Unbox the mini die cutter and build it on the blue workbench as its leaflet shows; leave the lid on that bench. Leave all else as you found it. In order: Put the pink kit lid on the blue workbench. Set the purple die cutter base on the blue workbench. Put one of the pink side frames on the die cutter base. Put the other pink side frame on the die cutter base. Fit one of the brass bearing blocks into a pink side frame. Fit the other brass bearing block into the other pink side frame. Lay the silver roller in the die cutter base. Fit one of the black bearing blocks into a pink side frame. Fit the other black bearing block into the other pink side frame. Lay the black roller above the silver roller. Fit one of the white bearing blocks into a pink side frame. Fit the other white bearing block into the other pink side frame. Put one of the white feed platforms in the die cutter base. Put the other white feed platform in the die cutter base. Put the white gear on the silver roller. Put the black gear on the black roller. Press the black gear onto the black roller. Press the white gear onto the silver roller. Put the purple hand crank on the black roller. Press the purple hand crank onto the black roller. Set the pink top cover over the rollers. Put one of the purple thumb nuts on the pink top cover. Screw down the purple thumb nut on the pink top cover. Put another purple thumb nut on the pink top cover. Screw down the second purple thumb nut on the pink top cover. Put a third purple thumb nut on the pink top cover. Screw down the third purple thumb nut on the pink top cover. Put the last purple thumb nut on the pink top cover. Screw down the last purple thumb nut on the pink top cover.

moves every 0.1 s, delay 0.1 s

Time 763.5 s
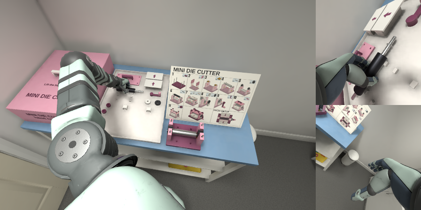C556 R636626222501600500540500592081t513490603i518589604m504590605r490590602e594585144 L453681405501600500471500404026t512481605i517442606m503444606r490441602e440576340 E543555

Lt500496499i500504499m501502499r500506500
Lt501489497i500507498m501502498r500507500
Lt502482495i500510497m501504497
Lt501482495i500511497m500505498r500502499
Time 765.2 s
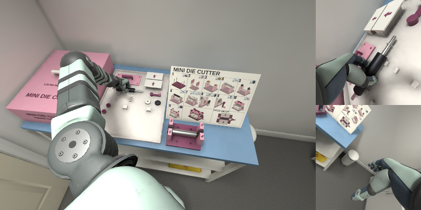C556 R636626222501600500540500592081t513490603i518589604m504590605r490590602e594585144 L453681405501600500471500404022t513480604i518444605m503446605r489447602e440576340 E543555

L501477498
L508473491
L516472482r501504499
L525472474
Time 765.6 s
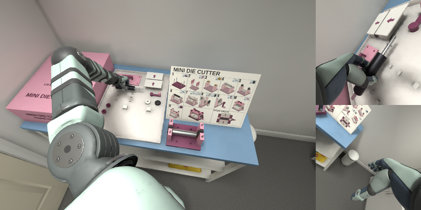C556 R636626222501600500540500592081t513490603i518589604m504590605r490590602e594585143 L455673403501600500471500404022t513480604i518444605m503445605r489447602e434567337 E543555

L533472470e491474492
L536472468e498473494
L535471468e504472496
L534471468500499500500e508472497
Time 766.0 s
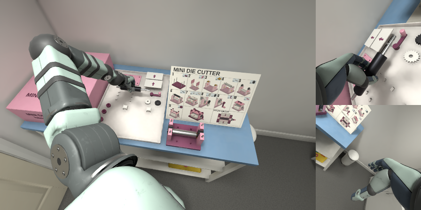C556 R636626222501600500540500592081t513490603i518589604m504590605r490590602e594585144 L469662390501600500470501405022t513480604i518444605m503446605r490447602e432555334 E543555

L535471467
L535473467
L535476466
L537484465
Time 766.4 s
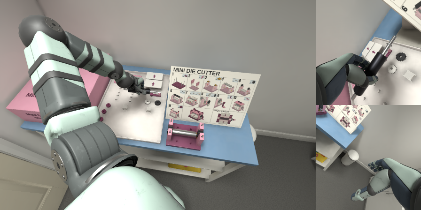C556 R636626222501600500540500592081t513490603i518589604m504590605r490590602e594585144 L484651376501600501471501404022t513480604i518444605m503446605r490447602e438545333 E543555

L538491464
L539495464500500501500
L540497464
L540498463
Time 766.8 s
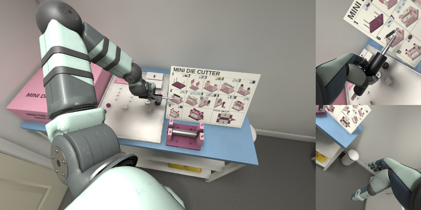C556 R636626222501600500540500592081t513490603i518589604m504590605r490590602e594585144 L500648361500600501470501404022t513480604i518444605m503446605r490447602e458540338 E544555

L539498463
L539498463
L539498463e573501483
L539498463t499483495m500504499r500505498
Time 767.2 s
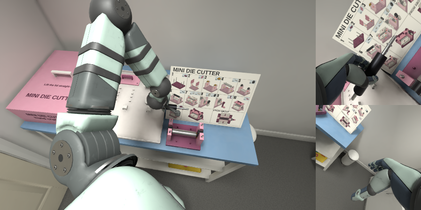C556 R635626222501600500540500592081t513490603i518589604m504590605r490590602e594585144 L517648345500600500470500405022t513480604i518444605m503446605r490447602e489538334 E543555

L538498464
L537498466
L534499469501500500500
L523505478
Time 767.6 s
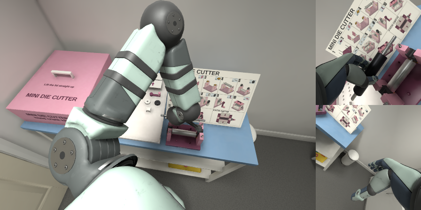C555 R635626222501600500540500592081t513490603i518589604m504590605r490590602e593585144 L534648330500600500470500405022t513480604i518444605m503446605r490448602e512539321 E543555

L510512489
L502509497
hold
hold
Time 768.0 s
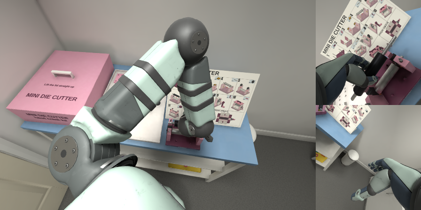C555 R635626222501600500540500592081t513490603i518589604m504590605r490590602e593585144 L539652325500600500470500405022t513480604i518444605m503446605r490448602e517543319 E543555

L498498500
hold
hold
hold
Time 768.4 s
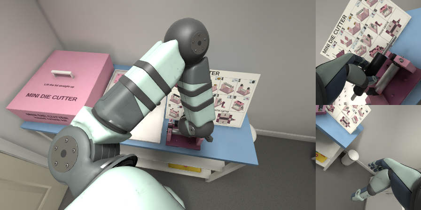C555 R635626222501600500540500592081t513490603i518589604m504590605r490590602e593585144 L539652325500600500470500405022t513480604i518444605m503446605r490448602e517543319 E543555

hold
hold
hold
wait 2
L497507499499501498500
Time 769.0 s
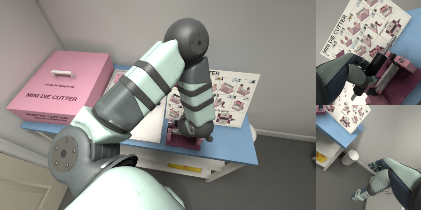C555 R635626222501600500540500592081t513490603i518589604m504590605r490590602e593585144 L539652325500600500470500405022t513480604i518444605m503446605r490448602e517543319 E543555

L496517499498503497500
L496522500
L498521500500501499500
L499517500e504520504
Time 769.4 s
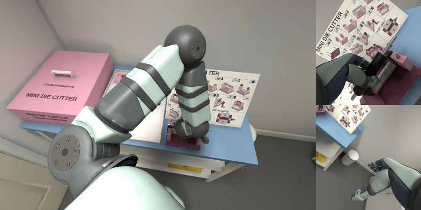C555 R635626222501600500540500592081t513490603i518589604m504590605r490590602e594585144 L538659325502600498467499405022t513480604i518444605m503446605r490448602e519551321 E543555

L499512499e502515503
L499508499
L498506500
hold
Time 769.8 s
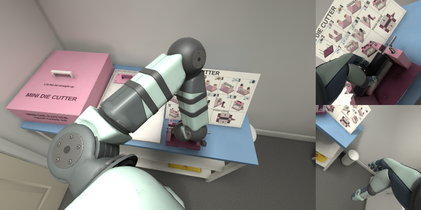C555 R635626222501600500540500592081t513490603i518589604m504590605r490590602e593585144 L538665325503600499467500405022t513480604i518444605m503446605r490448602e519556322 E543555

L499500500
hold
hold
hold
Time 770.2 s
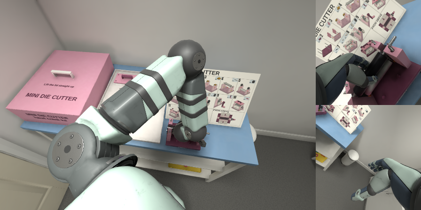C555 R635626222501600500540500592081t513490603i518589604m504590605r490590602e593585144 L538666325503600499467500405022t513480604i518444605m503446605r490448602e520556322 E543555

hold
L498499500
hold
L497499499
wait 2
Lt498484496i499509498m500503499
